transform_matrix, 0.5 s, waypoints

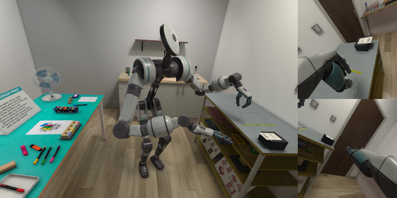R 648 42 136, 36 28 -89, 74 49 45, 36, tips 74 128 92, 38 178 119, 6 189 126. L 512 581 263, 0 0 -100, -94 -34 0, 20, tips 22 -38 153, 34 -78 155, 9 -78 154. Base. Camera 1081 -735 810, -78 47 -42, 50 87 5
right matrix: -0.568 0.742 0.356 0.648 0.822 0.493 0.284 0.042 0.035 0.454 -0.891 0.136; gripper: 0.036; thumb: 0.074 0.128 0.092; index: 0.038 0.178 0.119; middle: 0.006 0.189 0.126
left matrix: 0.337 -0.942 0.000 0.512 -0.942 -0.337 0.003 0.581 -0.003 -0.001 -1.000 0.263; gripper: 0.020; thumb: 0.022 -0.038 0.153; index: 0.034 -0.078 0.155; middle: 0.009 -0.078 0.154
base: 0.000 0.000 0.000

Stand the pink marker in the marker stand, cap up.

right matrix: -0.568 0.743 0.355 0.649 0.823 0.493 0.283 0.042 0.035 0.453 -0.891 0.136; gripper: 0.035; thumb: 0.073 0.128 0.092
left matrix: 0.335 -0.942 0.002 0.512 -0.942 -0.335 0.003 0.580 -0.002 -0.003 -1.000 0.263; thumb: 0.022 -0.037 0.153; middle: 0.009 -0.079 0.154
base: 0.015 -0.010 -0.240
